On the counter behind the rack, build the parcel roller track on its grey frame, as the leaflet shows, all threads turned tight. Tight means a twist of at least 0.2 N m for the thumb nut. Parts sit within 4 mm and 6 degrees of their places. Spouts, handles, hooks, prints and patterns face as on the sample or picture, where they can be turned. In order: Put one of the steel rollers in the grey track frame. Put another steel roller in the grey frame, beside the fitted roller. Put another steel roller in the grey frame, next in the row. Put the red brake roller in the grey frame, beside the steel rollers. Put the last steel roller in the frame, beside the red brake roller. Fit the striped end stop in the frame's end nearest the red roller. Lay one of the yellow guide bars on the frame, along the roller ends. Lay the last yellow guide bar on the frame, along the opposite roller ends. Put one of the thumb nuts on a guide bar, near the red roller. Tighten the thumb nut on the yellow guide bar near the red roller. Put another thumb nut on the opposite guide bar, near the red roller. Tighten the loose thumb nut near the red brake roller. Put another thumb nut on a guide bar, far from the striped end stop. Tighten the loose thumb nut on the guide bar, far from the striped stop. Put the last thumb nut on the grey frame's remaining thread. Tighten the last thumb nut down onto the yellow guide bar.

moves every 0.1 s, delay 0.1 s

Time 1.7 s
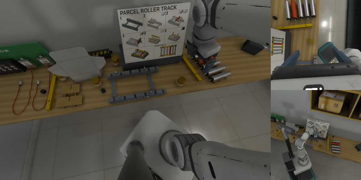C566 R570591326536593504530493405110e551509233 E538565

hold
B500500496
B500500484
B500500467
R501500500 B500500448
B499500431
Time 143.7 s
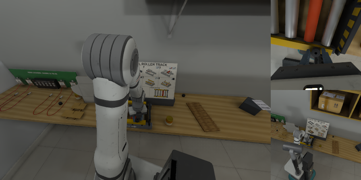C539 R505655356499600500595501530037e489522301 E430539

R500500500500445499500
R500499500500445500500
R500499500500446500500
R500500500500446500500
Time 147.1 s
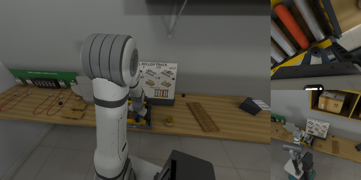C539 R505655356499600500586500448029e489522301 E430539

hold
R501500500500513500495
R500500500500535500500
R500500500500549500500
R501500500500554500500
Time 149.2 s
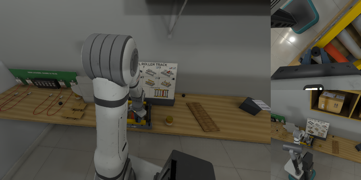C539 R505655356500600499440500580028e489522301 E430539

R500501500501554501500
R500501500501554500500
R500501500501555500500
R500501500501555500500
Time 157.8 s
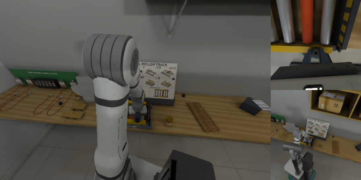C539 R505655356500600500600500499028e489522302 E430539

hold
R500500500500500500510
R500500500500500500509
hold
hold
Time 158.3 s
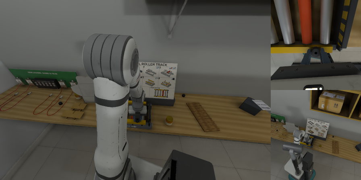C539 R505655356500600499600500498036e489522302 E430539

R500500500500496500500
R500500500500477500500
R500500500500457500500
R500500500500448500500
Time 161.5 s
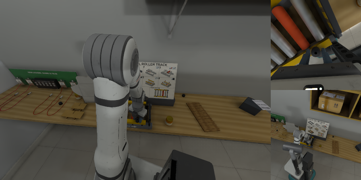C539 R505655356500600500585500447037e489522302 E430539

hold
R500500500500500500487
hold
hold
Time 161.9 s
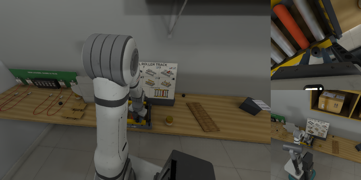C539 R505655356500600500585500448035e489522302 E430539

hold
R500500500500504500500
R500500500500523500500
R500500500500543500495
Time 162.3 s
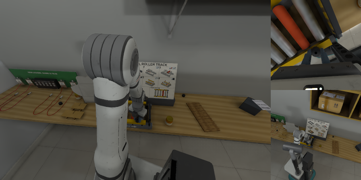C539 R505655356500600500582500442028e489522302 E430539

R500500500500553500500
R500500500500554500500
R500500500500554500500
R500500500500555500500
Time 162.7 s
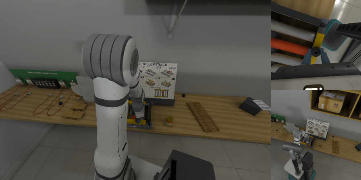C539 R505655356500600500518500402028e489522302 E430539

R500500500500555500500
R500500500500554500500
R500500500500554500500
R500500500501554500500
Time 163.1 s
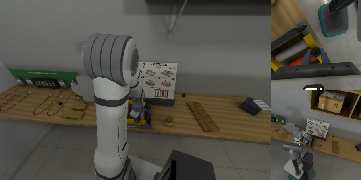C539 R505655356500600499440500420028e489522302 E430539

R500500500501554500500
R500500500501555500500
R500500500501555500500
R500500500501554500500
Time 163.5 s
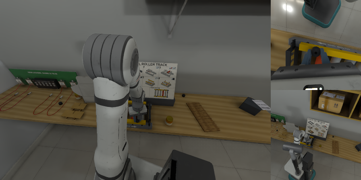C539 R505655356500600499400500490028e489522302 E430539

R500500500501554500500
R500500500501555500500
R500500500501555500500
R500500500501554500500
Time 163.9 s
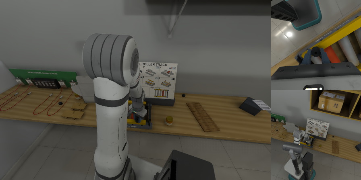C539 R505655356500600499425500566028e489522302 E430539

R500500500500554500500
R500500500500554500500
R500500500501554500500
R500500500500555500500
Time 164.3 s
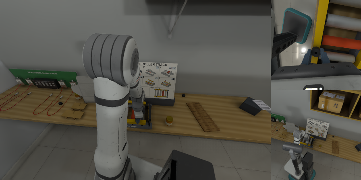C539 R505655356500600499497500600028e489522302 E430539

R500501500500555500500
R500501500500554500500
R500501500500554500500
R500501500500555500500
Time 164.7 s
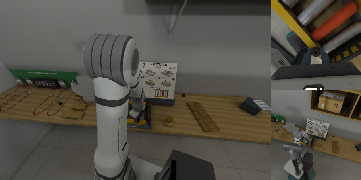C539 R505655356500600499572501570028e489522302 E430539

R500501500500555500500
R500501500500550500500
R500501500500531500500
R500500500500511500500
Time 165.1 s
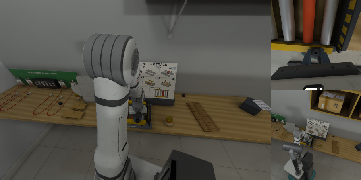C539 R505656356500600499600500502028e489522302 E430539

hold
hold
R500500500500500500510
R500500500500500500509
hold
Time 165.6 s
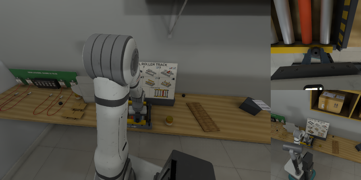C539 R505656356500600499600500497032e489522302 E430539

hold
R500500500500488500500
R500500500500467500500
R500500500500453500500
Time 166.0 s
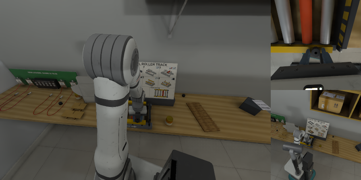C539 R505656356500600499600500505037e489522302 E430539

R500500500500449500500
R500500500500449500500
R500500500500448500500
R500500500500448500500
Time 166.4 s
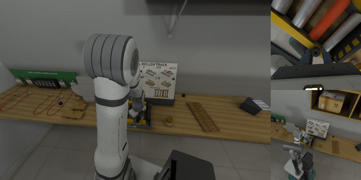C539 R505656356500600499571500571037e489522302 E430539

R500500500500448500500
R500499500500448500500
R500499500500448500500
R500500500500448500500
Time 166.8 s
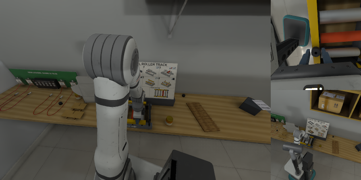C539 R505656356500600500500500600037e489522302 E430539

R500500500500449500500
R500500500500449500500
R500500500500448500500
R500500500500448500500
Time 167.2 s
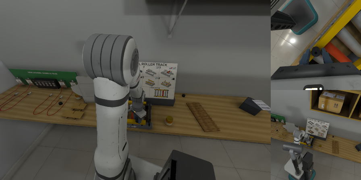C539 R505656356500600500430500571037e489522302 E430539

R500499500500448500500
R500499500500460500500
R500500500500481499500
R500500500500495499500
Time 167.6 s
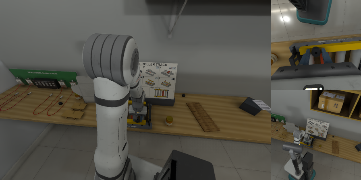C539 R505655356499600500400499507037e489522302 E430539

hold
R500500500
R500500500500500500487
hold
hold
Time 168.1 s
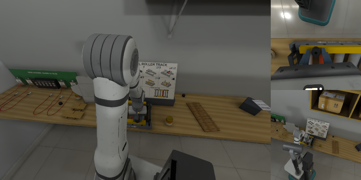C539 R505655356500600500400500502037e489522302 E430539

hold
hold
hold
R500500500500512501495
R500500500500533501500
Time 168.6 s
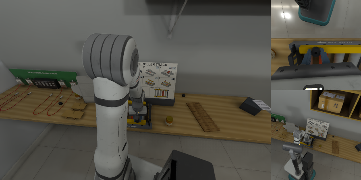C539 R505655356500600500400500502028e489522302 E430539

R500500500500547501500
R500500500500551501500
R500500500500552501500
R500500500501552501500
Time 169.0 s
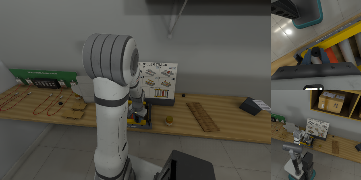C539 R505655356500600499420500559028e489522302 E430539

R500500500501552501500
R500500500501552501500
R500500500501552500500
R500500500501552500500
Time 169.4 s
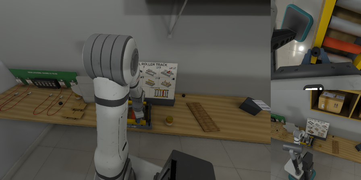C539 R505656356500600499485501599028e489522302 E430539

R500500500501552500500
R500500500501552500500
R500500500501540500500
R500500500500520500500
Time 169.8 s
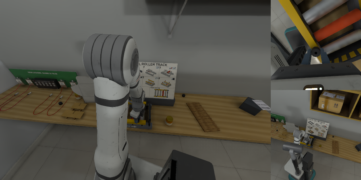C539 R505656356500600500559500581029e489522302 E430539

R500500500500507500500
hold
hold
R500500500500516500500
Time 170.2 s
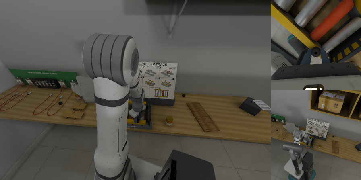C539 R505656356500600500571500570029e489522302 E430539

R500500500500528500500
R500500500500521500500
R500500500500509500500
hold
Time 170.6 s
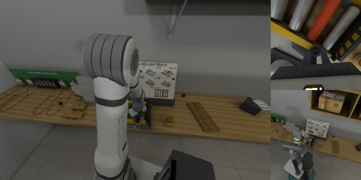C539 R505656356500600500586500551029e489522302 E430539

hold
R500500500500500500515
hold
hold
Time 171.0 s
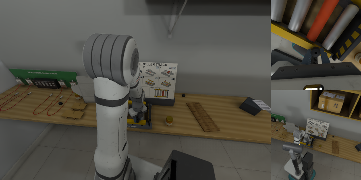C539 R505656356500600500588500548030e489522302 E430539

hold
R500499500
R500492500
R502484500
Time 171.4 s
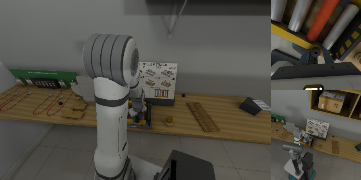C539 R505656356500600500588500548044e489522302 E430539

R508476502499496498500
R518472507498491496500
R533478514496485493500
R546488518494480490500
